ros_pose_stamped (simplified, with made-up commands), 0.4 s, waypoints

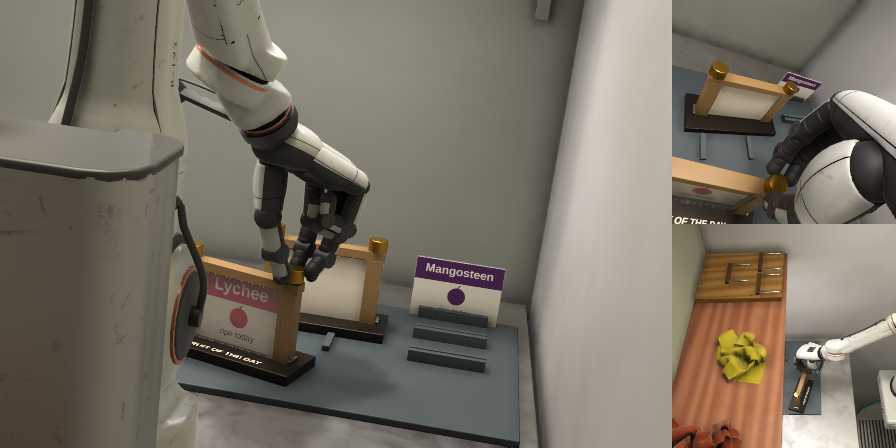R 559 -63 150, 4 -2 -100, 82 -57 4, 16, tips 21 47 176, 34 86 178, 8 84 178, -15 60 80, -31 60 73. Base. Camera -702 -246 563, 96 11 -27, 14 -98 12
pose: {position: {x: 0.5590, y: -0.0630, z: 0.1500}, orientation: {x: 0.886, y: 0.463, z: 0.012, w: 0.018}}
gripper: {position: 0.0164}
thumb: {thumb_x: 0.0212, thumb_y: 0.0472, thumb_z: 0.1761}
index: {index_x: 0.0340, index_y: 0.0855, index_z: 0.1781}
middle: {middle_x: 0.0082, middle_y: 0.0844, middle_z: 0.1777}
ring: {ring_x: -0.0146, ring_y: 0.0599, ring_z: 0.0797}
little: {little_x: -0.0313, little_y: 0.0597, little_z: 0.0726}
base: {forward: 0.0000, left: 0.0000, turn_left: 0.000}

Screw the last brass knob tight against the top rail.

pose: {position: {x: 0.5600, y: -0.0622, z: 0.1491}, orientation: {x: 0.984, y: 0.178, z: 0.005, w: 0.022}}
gripper: {position: 0.0019}
thumb: {thumb_x: 0.0228, thumb_y: 0.0595, thumb_z: 0.1725}
index: {index_x: 0.0325, index_y: 0.0782, index_z: 0.1759}
middle: {middle_x: 0.0086, middle_y: 0.0776, middle_z: 0.1748}
ring: {ring_x: -0.0148, ring_y: 0.0611, ring_z: 0.0790}
little: {little_x: -0.0305, little_y: 0.0592, little_z: 0.0727}
base: {forward: -0.0002, left: 0.0001, turn_left: 0.000}
